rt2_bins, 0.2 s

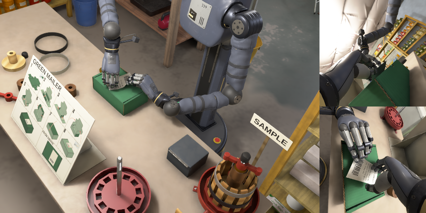R 531 -48 97, -11 -20 -97, 52 82 -23, 52, tips 15 14 124, 21 80 126, 4 80 125, -12 81 122, -27 82 109. L 479 14 102, 42 -83 -36, 5 42 -91, 0, tips 15 -40 125, 21 -54 127, 4 -54 126, -12 -53 122, -28 -54 110. Base. Camera 1146 917 1140, -47 -50 -73, -79 61 10

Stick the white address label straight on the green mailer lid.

0 128 128 128 128 128 128 115 128 128 128 128 128 128 128 128 128 128 128 128 128 128 128 128 128 128 128 128 128 255 129 118 124 127 132 125 128 129 126 128 130 128 128 131 128 128 128 128
